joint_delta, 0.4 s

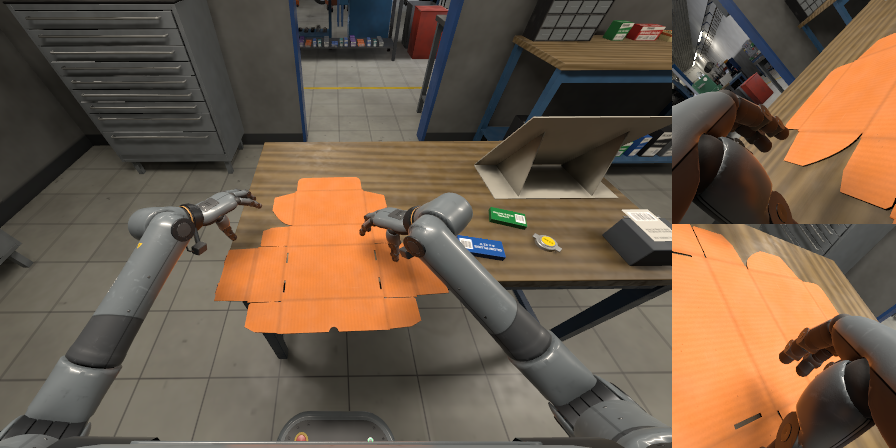R joints 12 34 -26 121 35 -70 4, 526 -114 864, 6 4 -100, 77 64 7, 92, tips 17 -7 124, 29 101 124, 6 101 125, -17 101 121. L joints 3 36 -5 110 57 -48 -20, 598 254 873, 35 -22 -91, -76 49 -42, 92, tips 17 8 123, 29 -101 125, 6 -101 124, -17 -101 121. Torso joints 639. Base. Head 0 49. Camera 124 0 1391, 66 0 -75, 0 -100 0

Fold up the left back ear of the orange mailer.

R500500500500500500500499t500500500i500500501r500500500 L500500500500500500500500t500501500i500500500m500501500r500500500 B478500500
